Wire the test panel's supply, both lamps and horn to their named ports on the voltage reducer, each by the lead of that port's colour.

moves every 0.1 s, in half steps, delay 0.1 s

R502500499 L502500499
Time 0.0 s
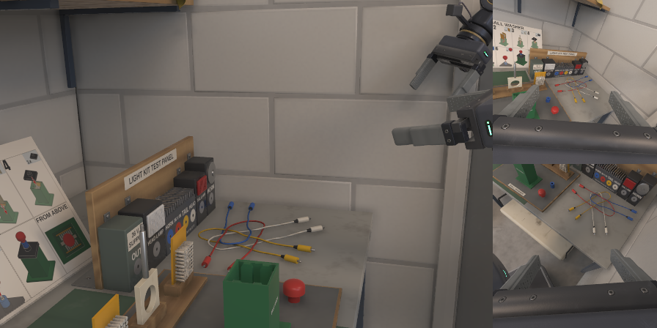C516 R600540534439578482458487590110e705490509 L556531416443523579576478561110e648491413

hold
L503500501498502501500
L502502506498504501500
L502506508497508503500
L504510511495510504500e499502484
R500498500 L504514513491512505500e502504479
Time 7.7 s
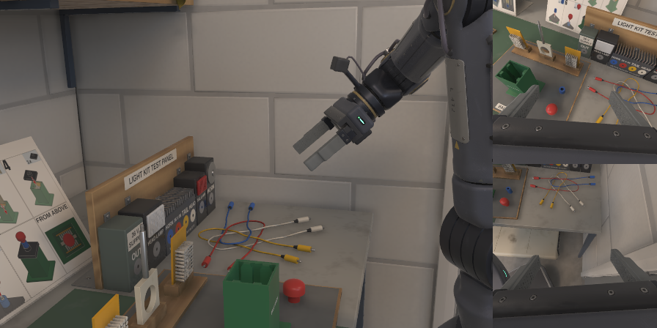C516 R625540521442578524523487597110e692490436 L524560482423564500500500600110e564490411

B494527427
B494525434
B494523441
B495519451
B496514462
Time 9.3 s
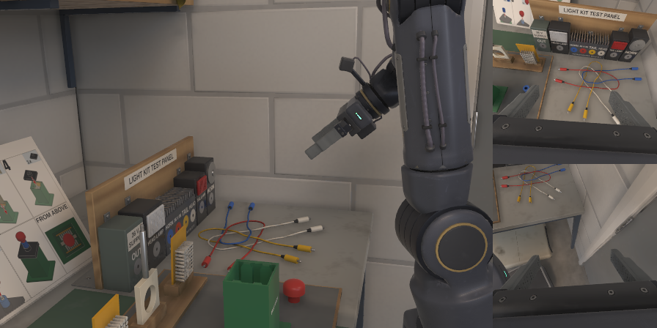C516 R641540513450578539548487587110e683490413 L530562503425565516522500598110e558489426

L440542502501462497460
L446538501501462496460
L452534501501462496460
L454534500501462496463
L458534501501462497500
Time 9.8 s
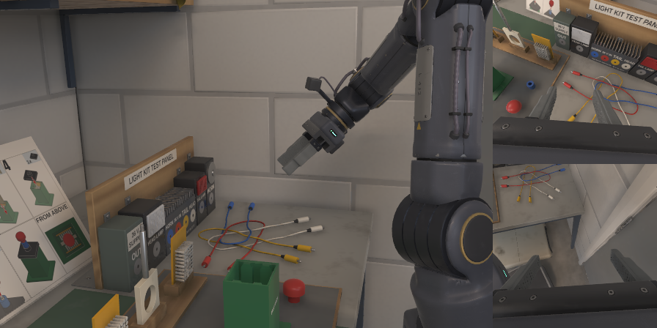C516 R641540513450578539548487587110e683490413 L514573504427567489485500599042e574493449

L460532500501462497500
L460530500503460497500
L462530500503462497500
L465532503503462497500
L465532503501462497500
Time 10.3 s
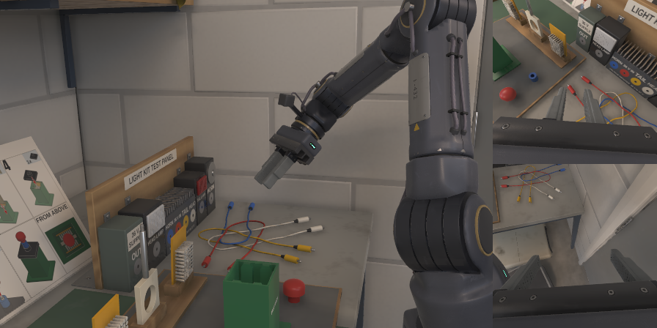C516 R641540513450578539548487587110e683490413 L505581505435569468455500589026e574500464

L466532505501462497500
L466532505503462497500
L466534507503462497500
L465534509503462497500
L466536511503462497500
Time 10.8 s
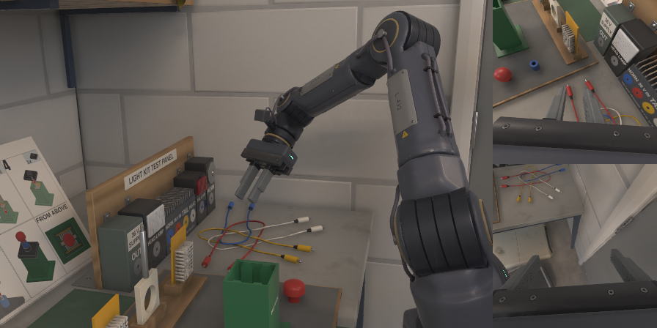C516 R641540513450578539548487587110e683490413 L495591507453571447425500566026e564515484

L466536511504462499500
L464540513504462499500
L464542518504462499500
L459548522504460499500
L455550525504464499500
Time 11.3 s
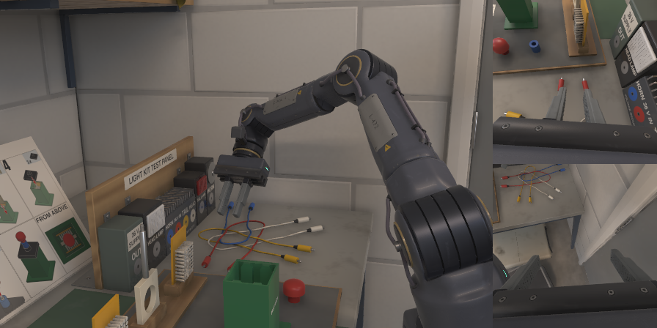C516 R641540513450578539548487587110e683490413 L487600511473573438409500540026e552529493

L462542520504472499500
L471532515503480501500
L486514509
hold
hold
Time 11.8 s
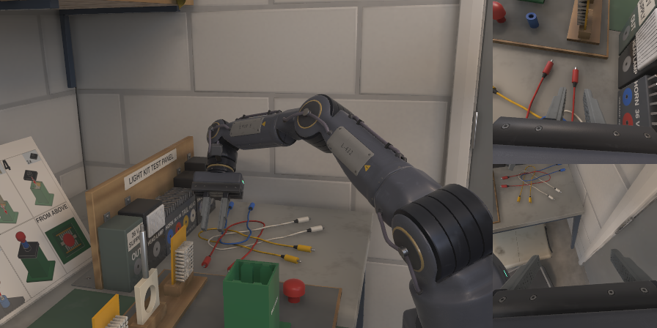C516 R641540513450578539548487587110e683490413 L478610516487574434402500519026e537549497

hold
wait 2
L501496497
hold
L503496497
hold
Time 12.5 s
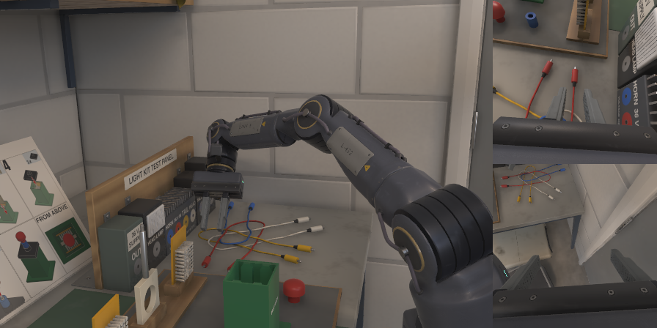C516 R641540513450578539548487587110e683490413 L478610516487574435402500519026e537548497

hold
hold
L498506482496500499500
L495518466490498501500
L492530450482498504500e507520510
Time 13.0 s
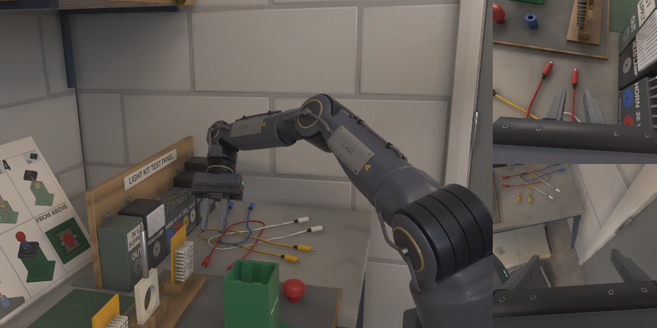C516 R641540513450578539548487587110e683490413 L478611514487573433402500519026e537548497

L491538446480498504500e510528512
L494538456484500503500
L496532468
L498524480
L500518485
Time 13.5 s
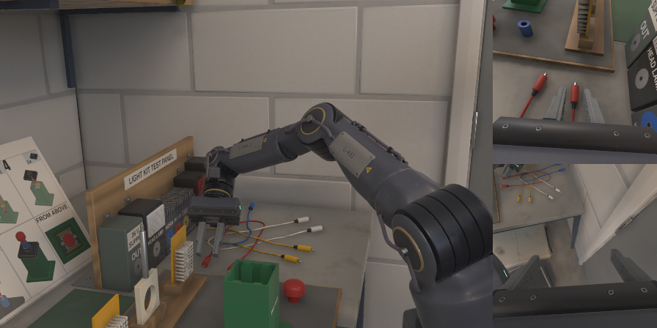C516 R641540513450578539548487587110e683490413 L476620503486564425402500518026e539553499

L502510493
hold
hold
L500498500500500500474
hold
L501498497
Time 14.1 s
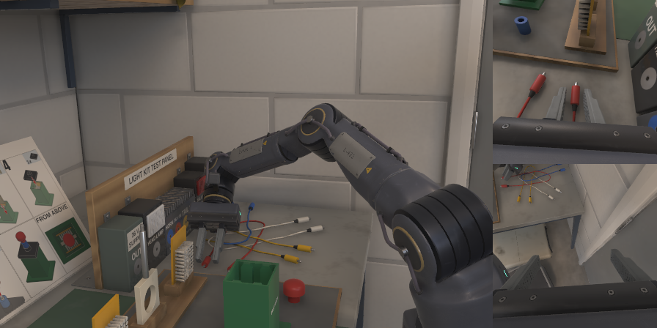C516 R641540513450578539548487587110e683490413 L476622503486564425402500518026e539553499

hold
hold
hold
L501494497
L501478497
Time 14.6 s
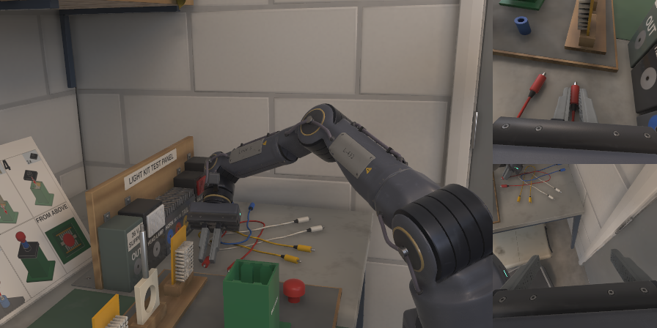C516 R641540513450578539548487587110e683490413 L476622503486564425402500518012e538553499

L501460497500502500500
L499452498500512500500
L500454500500526500500
L500462500500534500500
L502466499500538500500
